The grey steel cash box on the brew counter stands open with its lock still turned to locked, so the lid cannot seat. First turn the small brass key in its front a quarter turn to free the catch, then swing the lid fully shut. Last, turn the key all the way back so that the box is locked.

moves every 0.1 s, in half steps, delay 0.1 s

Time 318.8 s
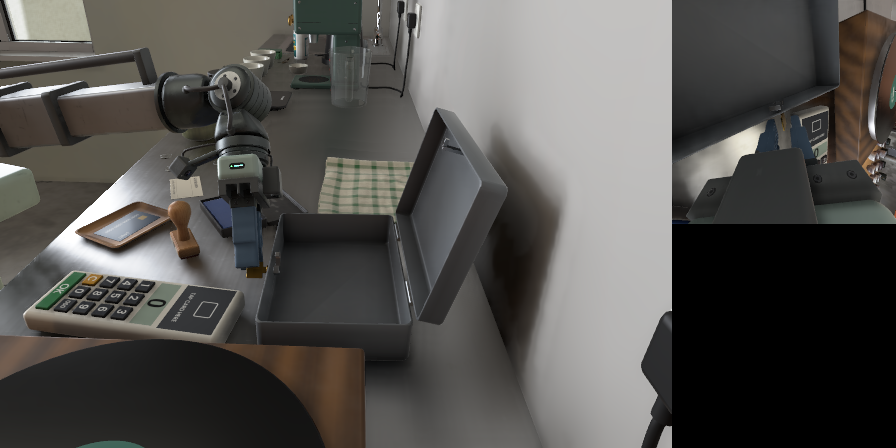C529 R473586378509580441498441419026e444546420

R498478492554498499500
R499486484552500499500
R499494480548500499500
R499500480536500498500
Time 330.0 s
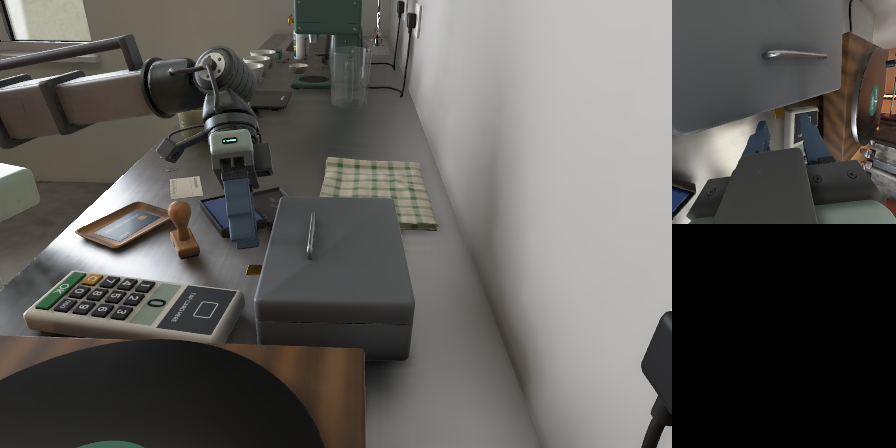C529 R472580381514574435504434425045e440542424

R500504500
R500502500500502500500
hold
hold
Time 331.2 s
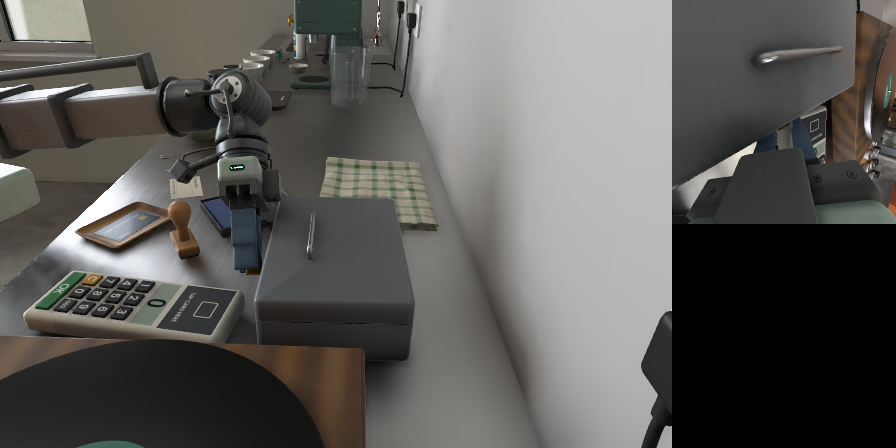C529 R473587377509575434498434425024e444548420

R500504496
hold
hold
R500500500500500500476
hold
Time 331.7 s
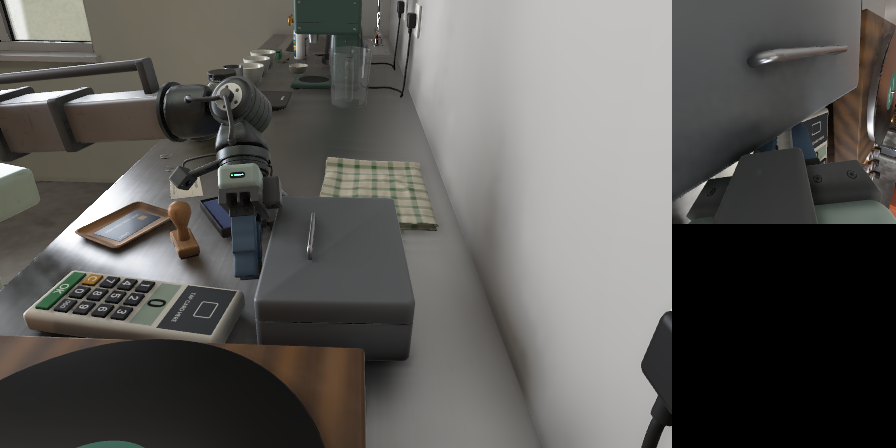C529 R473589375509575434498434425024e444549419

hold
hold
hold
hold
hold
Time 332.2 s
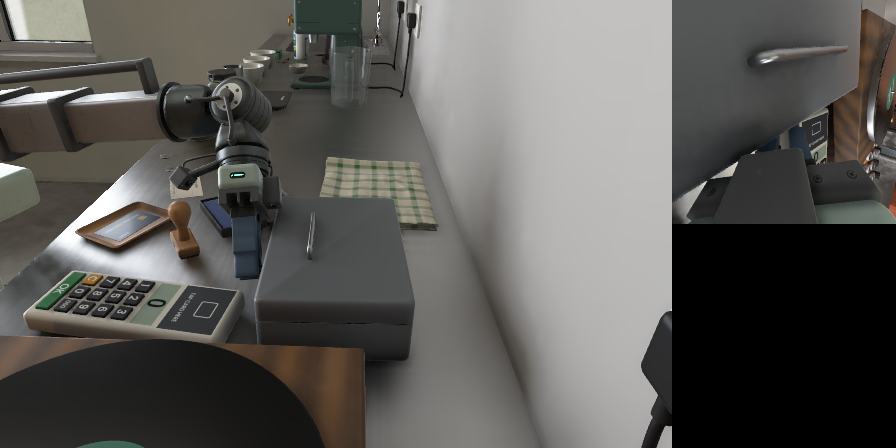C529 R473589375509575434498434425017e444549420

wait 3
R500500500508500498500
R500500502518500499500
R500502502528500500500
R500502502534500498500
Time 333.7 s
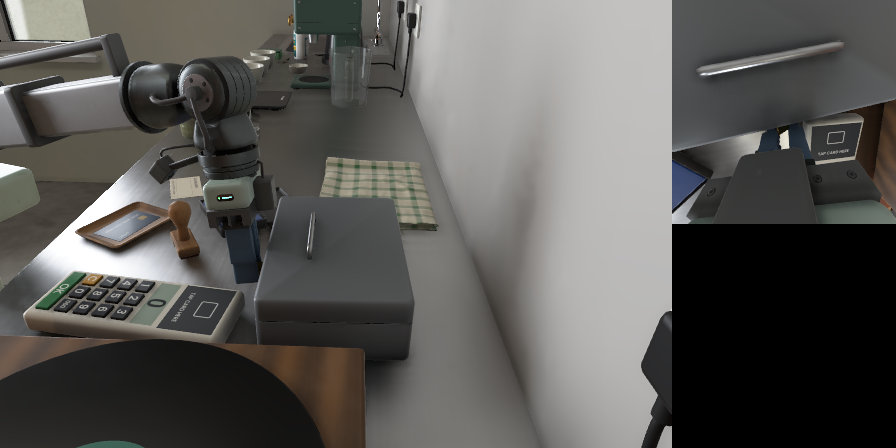C529 R473589377511599488498488401017e444538394

R502500502536500500500
R502500502536500500500
R502500502536500500500
R500500502538502500500
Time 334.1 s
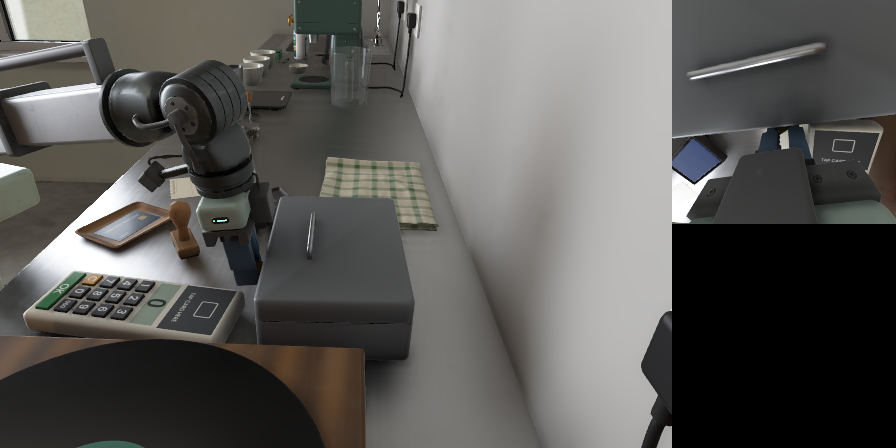C529 R473589378511598514499515401016e445538381

R500500502536502500500
R500500502532500500500
R500500502524500499500
R500500500516500499500
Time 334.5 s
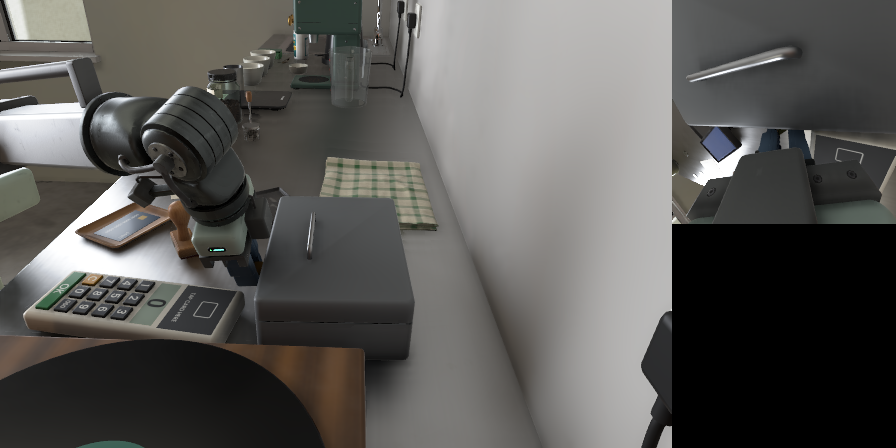C529 R473589378511591540499540409016e445541368

R500500500
hold
hold
R500500500494500500500
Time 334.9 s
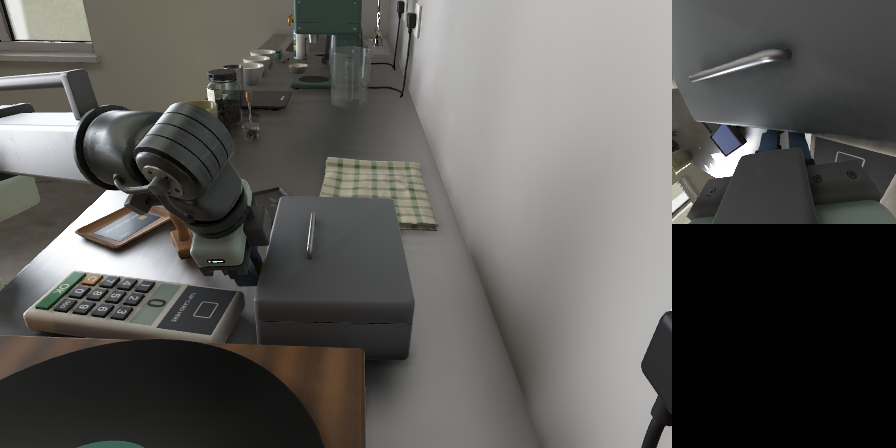C529 R473589378511588546499547412016e445542365

R500500498486500501500
R500502498478500501500
R500502498470500500500
R500502498466500500500
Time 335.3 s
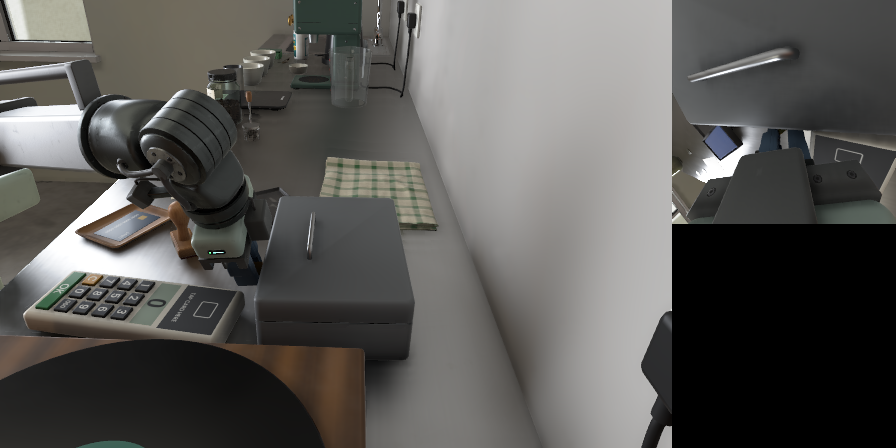C529 R473589378511592537499538407014e445540369

R500504498468502500500
R500504498470502500500
R500504498474502500500
R500504498480500501500
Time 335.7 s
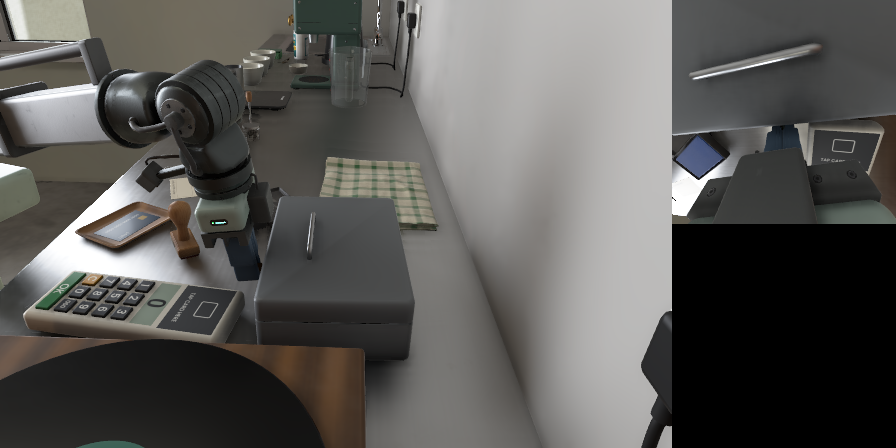C529 R473589378511599512499512401004e445537382

R500506500488500501500
hold
hold
R500500500500500500500
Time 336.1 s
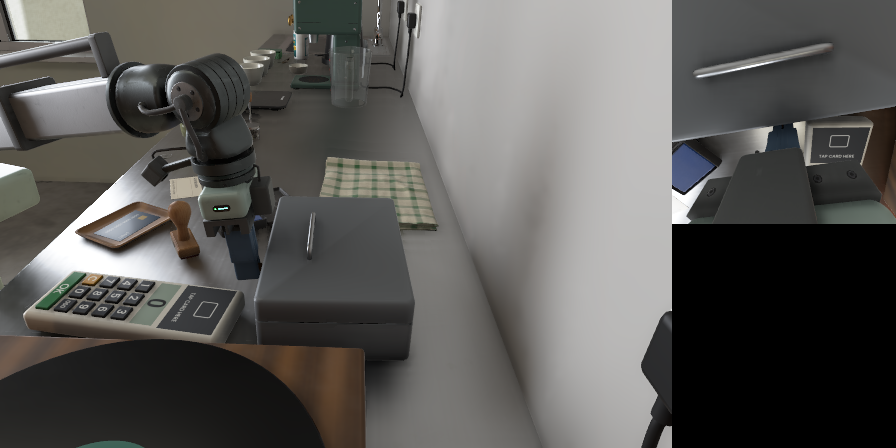C529 R473589377511599500499501400002e445537387

hold
hold
hold
R500500500500500500518
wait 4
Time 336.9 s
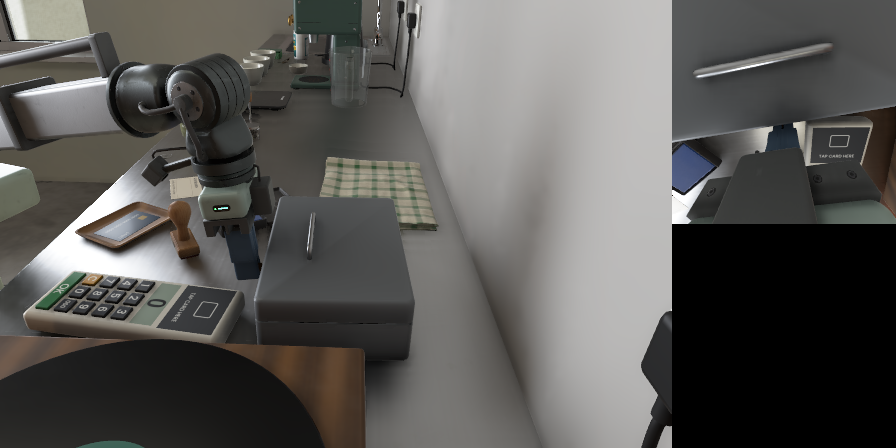C529 R473589377511599500499500400006e445537388

hold
hold
hold
R500496500502500500540
R498488500502502500540
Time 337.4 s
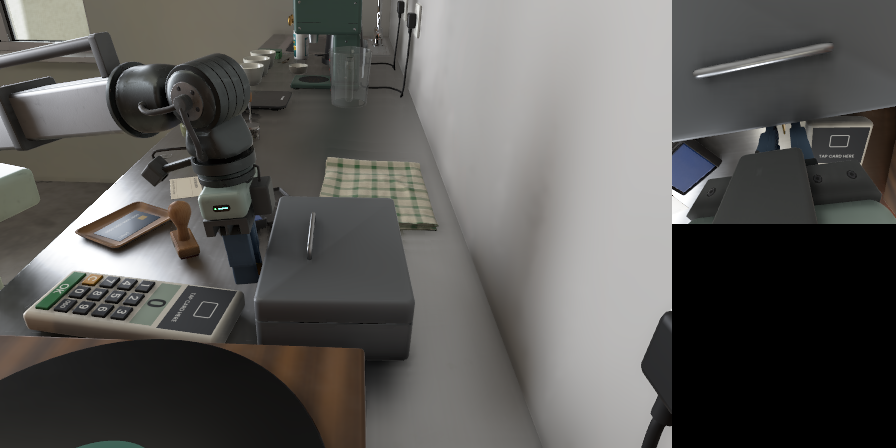C529 R473589377511599500499500400020e445537388

R494470500502502500540
R488452501500500500533
R478438501
R470432500
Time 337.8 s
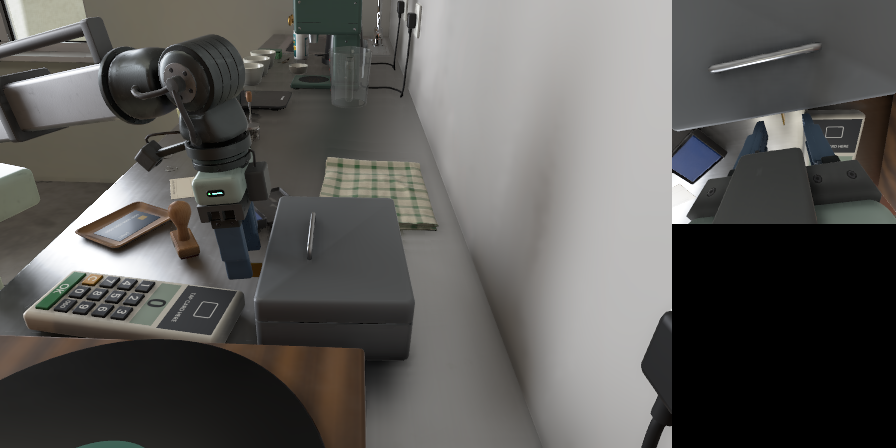C529 R472582377511599501498501400055e443531387

R468438500
R470452502
R476468501
R484482501
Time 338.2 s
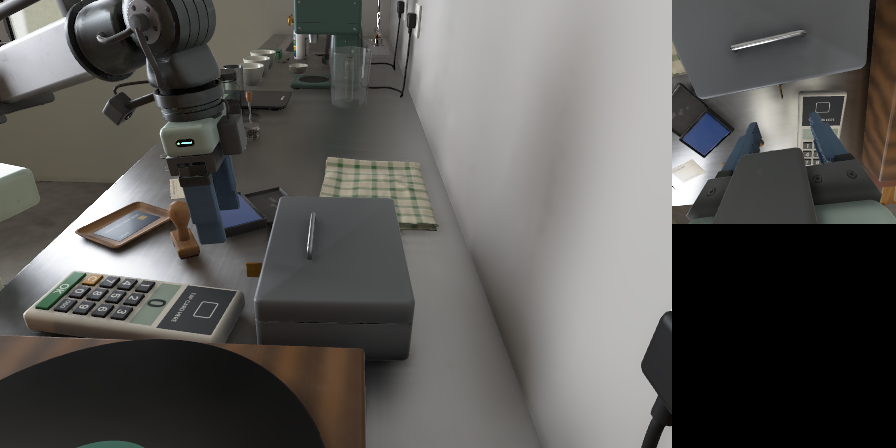C529 R465569377511599501498501400070e437520387

R494492502
hold
hold
hold
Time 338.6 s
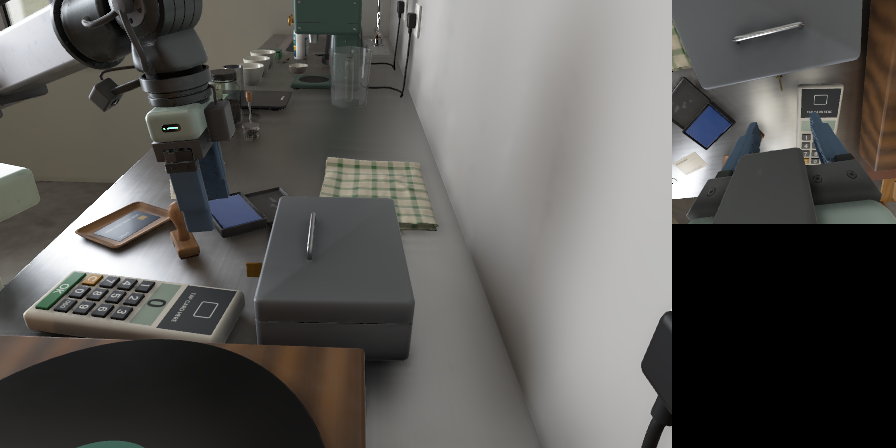C529 R463567378511599501498501400070e436518388

hold
hold
hold
hold
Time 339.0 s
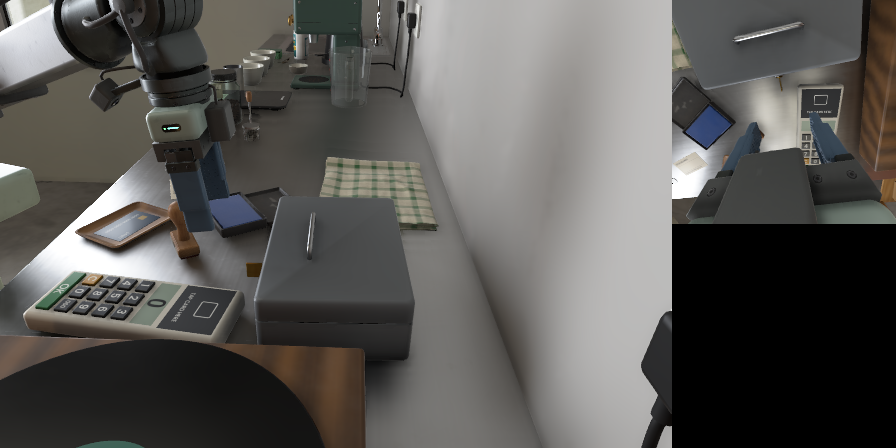C529 R463567378511599501498501400070e436518388

hold
hold
hold
hold
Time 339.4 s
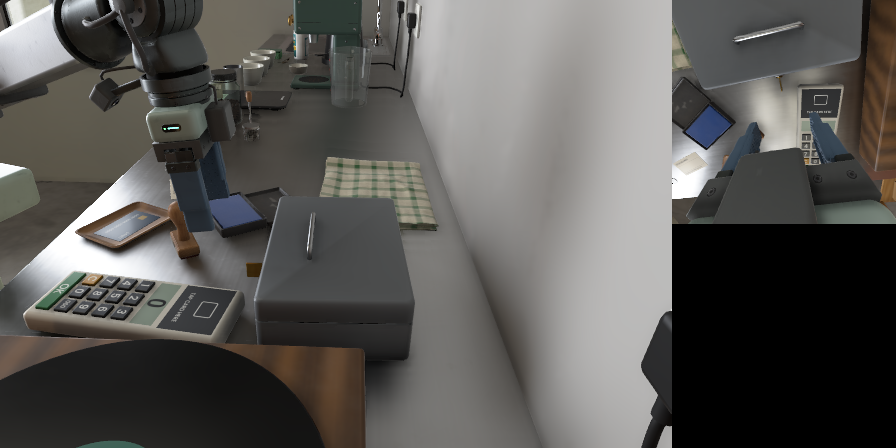C529 R463567378511599501498501400070e436518388

done
